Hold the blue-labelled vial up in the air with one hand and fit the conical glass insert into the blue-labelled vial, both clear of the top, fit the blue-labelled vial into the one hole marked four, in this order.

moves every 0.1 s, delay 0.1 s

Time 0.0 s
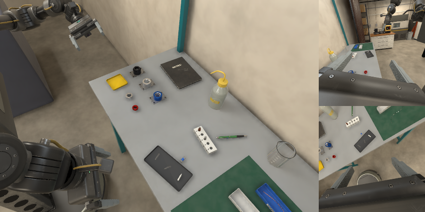C553 R470636293537590522529511405110e406531250 L428636436549510413416532456110e332647498

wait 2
R503500498
R507500494501501499500
R511501490502502498500e500513482
R515503486503503497500e500520475
R519505483504503496500e502525471
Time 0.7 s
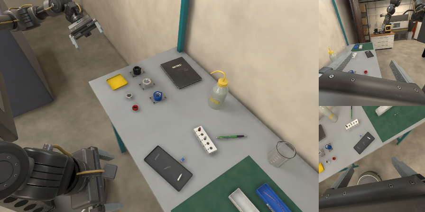C553 R474636290540589523527513404110e407536244 L428636437549510413416532456110e332647498

R522507480504504496500e503529469
R525511479505504497500e506536466
R526517478505504498500e508542466
R527523479504504498500e512548467
R527529481504503499500e516554469
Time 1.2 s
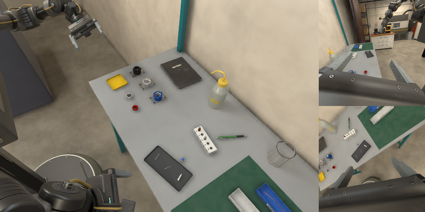C553 R487644279546585527521520404110e410555227 L428636436549510413416532456110e332647498

R527535486504502500500e520558474
R527540493503500501500e525562480
R526545502502498502500e530564487
R525547511501496503500e535562496
R525548520500494504500e539560504
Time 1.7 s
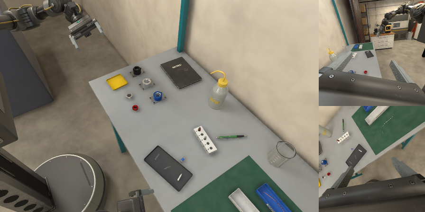C553 R502667278542584534523526406110e424587218 L428636436549510413416532456110e332647498

R524546529499492504500e544556514
R522543538497490504500e547550522
R520538544496488504500e547545530
R518533548495486503500e548538536
R518525549494485502500e546527541
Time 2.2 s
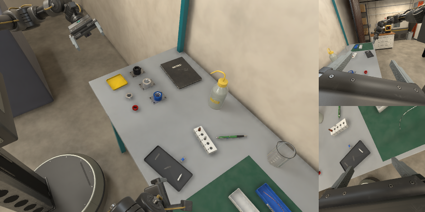C553 R512686297529589536538524411110e447612231 L429636436549510414416532456110e332646498

R517516549492485501500e542519544
R515510547492485500500e539511545
R512505545492486499500e534507545
R512500540491487498500e530501544
R510497535492488498500e525496540
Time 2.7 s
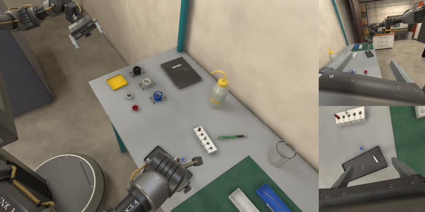C553 R519691320521593530560512421110e466617253 L429636436549510413416532456110e332646498

R509495530492489498500
R508493525493490498500
R506493521494492498500
R504494514496495498500
R503496509497497499500
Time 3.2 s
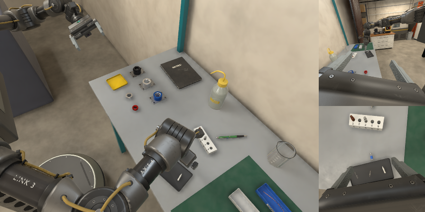C553 R523688333520595522573501431110e474615269 L429636436549510413416532456110e332647498

hold
hold
R500499500
R500499500
hold
R500500500500500500460
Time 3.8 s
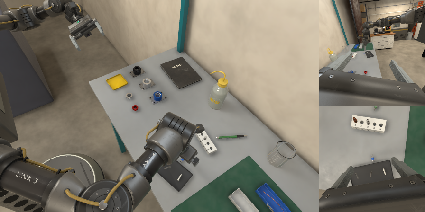C553 R524688334520596521573500432110e475615270 L428636436549510413416532456110e332647498

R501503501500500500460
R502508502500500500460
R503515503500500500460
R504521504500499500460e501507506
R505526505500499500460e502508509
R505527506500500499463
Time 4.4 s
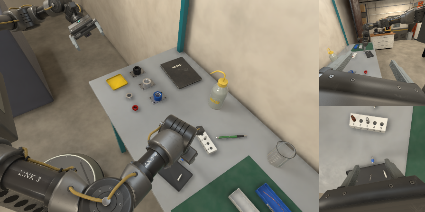C553 R525696335519596522574500433051e476617274 L428636436549510413416532456110e332646498

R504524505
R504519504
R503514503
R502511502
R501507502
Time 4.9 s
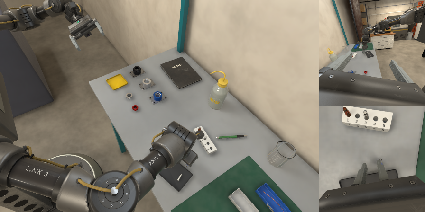C553 R527705337520596521574500432029e476622277 L429636436549510413416532456110e332647498

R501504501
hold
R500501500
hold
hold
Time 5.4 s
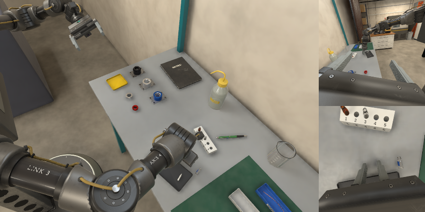C553 R528707338520596521574500432029e476623278 L428636436549510413416532456110e332647498

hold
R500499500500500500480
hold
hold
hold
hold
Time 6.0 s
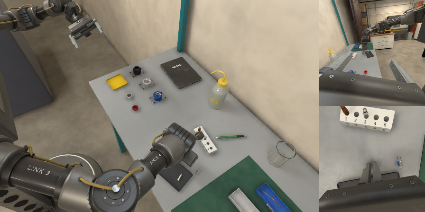C553 R528707338520596521574500432007e476623278 L428636436549510413416532456110e332647498

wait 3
R502495498500500500523
R506490494
R513484487
R519481480
R524485474
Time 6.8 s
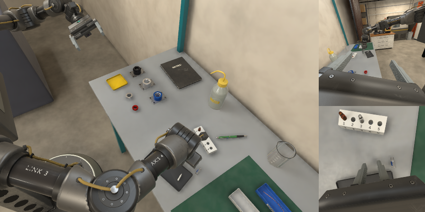C553 R532701333520596521574500432030e476620277 L428636436549510413416532456110e332647498

R525495472500499500500
R520506479
R514513489
R508515499500500500500
R504514502
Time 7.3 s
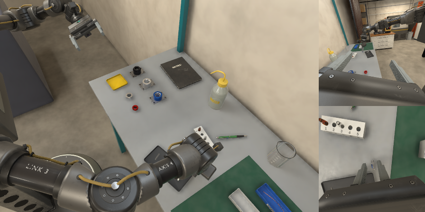C553 R542704325519596522574500433030e477620280 L429636436549510413416532456110e332647498

R502510502
R501507501
hold
hold
hold
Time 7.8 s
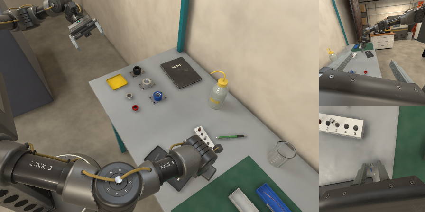C553 R542707325520596522574500433030e477622282 L429636436549510413416532456110e332647498

R500500500500500500479
hold
hold
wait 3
R500493500500500500497 L503502496498500502460
R500486500 L508505490496499504460
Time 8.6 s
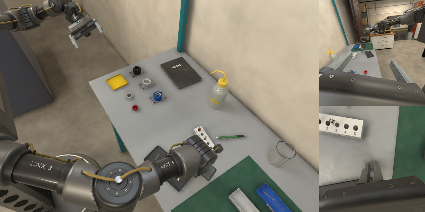C553 R542707325519596522574500433011e477622282 L429636436549510413416532456110e332647498

R500474500 L515510481493498508460
R499464501 L520514474491497512460
R495457505504500502500 L525516468489497514460
R490458510508499504500 L526517467488497515460
R484465515512498506500 L526518466488496515460
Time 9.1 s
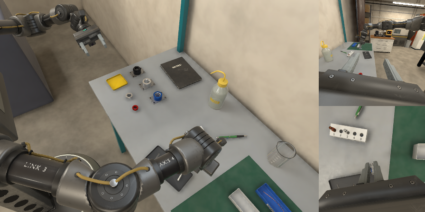C553 R541691326518595525574503433011e477613277 L438642424551506414414509450055e343656490

R479475520515497508500 L526518467488496515500
R476484522518497509500 L527518467488496516500
R476489522518497509500 L527518467488496516500
R476491522518497509500 L527518466488496515500
R476491522518497509500 L526518467488496515500
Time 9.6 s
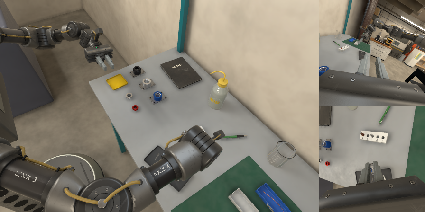C553 R530680337504586551575531441011e474615269 L452652407555502416420474446023e355667476

R476492523518497509500 L526517468488496515500
R476492523519497509500 L526518467488496515500
R476492523519497509500 L527518467487496515500
R476492522518497509500 L527518467488496515500
R476492522518497509500 L526518467488496516500
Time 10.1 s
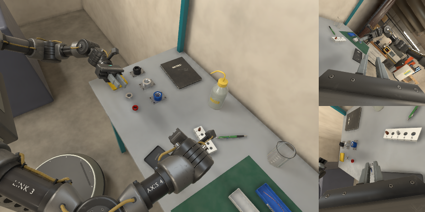C553 R517675349488563576570560461011e471622264 L467662388560499420436440452023e365674459

R477491522518498509500 L526517467488496515500
R476491522518498509500 L526517467488496515500
R475491523518497509500 L527518467488496515500e518506459
R473493523517497508500 L526518469488497515500e517503460
R472495523515498507500 L523516471489497514500
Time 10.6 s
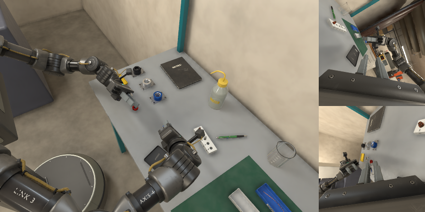C553 R506671360477538590561577483011e467633261 L480670373565499424456418463023e375677439

R473498520511499504500 L517512478492497511500
R476500516506499502500 L511507486495498507500
R479502513 L505503494
R481503512
R486502508
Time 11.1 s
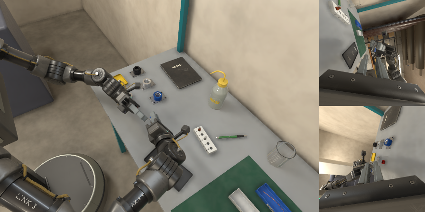C553 R493671368474524593557582495011e463641259 L486674364567500426469409472023e379676431

R491501505
hold
hold
hold
L501499499
L501498499
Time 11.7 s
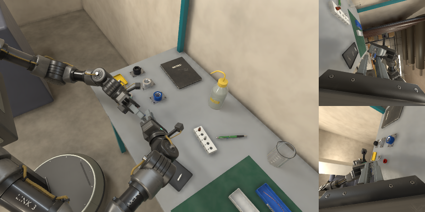C553 R490671370474524593557582495011e463641259 L486674364567500426469409472023e379676431

L501498499
hold
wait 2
L500500500500500500486
hold
hold
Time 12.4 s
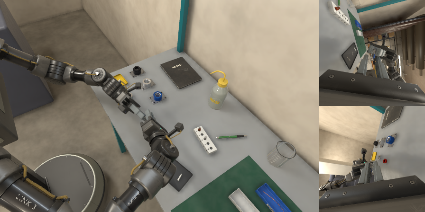C553 R490671370474524593557582495011e463641259 L487674364567500426469409472012e379676431

hold
hold
L499500500500500500497
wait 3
R500500500500501500513
hold
R500500501500500500500 L500499500
hold
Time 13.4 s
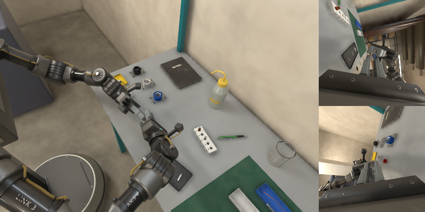C553 R490672370474524594557582494024e462642259 L487674364567500426469409472011e379676431

hold
hold
R500499499
R501498496
R504496491
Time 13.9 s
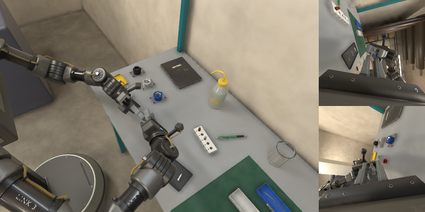C553 R490671370474524593557582495024e462641258 L487674364567500426469409472011e379676431

R509495483498501499500
R512494476495503499500
R512498475490505498500
R510503478485506496500
R509507481483507495500
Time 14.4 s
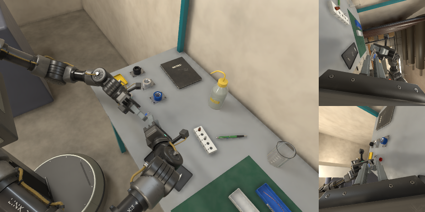C553 R496670359481537591559579481024e461634252 L487674364567500426469409472011e379676431

R509508482483508496500
R509508482483509496500 L500500501501499499500
R508508481483508496500
R508508481482508496500 L499500500501500498500
R509508482482508496500 L499500500502500498500
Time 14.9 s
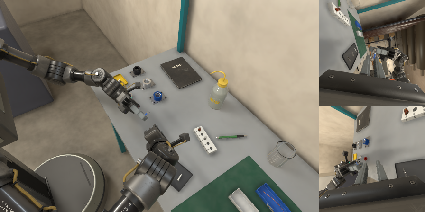C553 R501675349498566575558562447024e461627249 L487674364567500426467410470011e379676431

R509508483482508495500 L499501501502500498500
R508508482483508495500 L500500501502500498500
R508508482483508496500 L500500500502500497500
R509508482483508496500 L499499500503500497500
R509508483483508496500 L499500500503500497500
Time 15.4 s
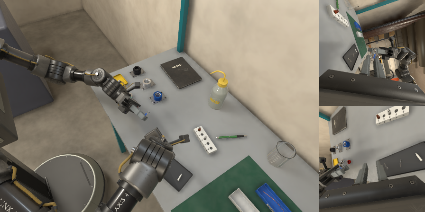C553 R505679340512583554554541426024e464623251 L487674364567500426464413467011e379676432

R508509483482508496500e510494514 L500500501502500497500
R508510482482508496500e511491515 L500500501502500497500
R508512482482508495500e512490518 L499500501502500498500
R508516482483508496500e512492520 L499500500502500498500
R508521484484508496500e511493519 L499500500502500498500
